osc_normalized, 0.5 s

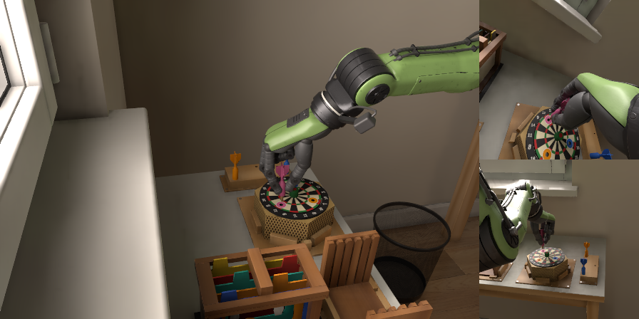R 422 -298 859, 1 1 -100, 91 -41 1, 1, tips 15 38 124, 25 56 125, 6 53 124, -10 43 56. Base. Camera 686 269 1295, -26 -81 -53, -95 30 2

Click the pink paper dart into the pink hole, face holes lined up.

[0.009, -0.061, -0.045, 0.067, -0.037, -0.146, 1.00, 0.000, 0.000, 0.000, 0.000, 0.000, 0.000, 0.000, 0.000, 0.000, 0.000, 0.000, 0.000, 0.000, 0.000, 0.000]
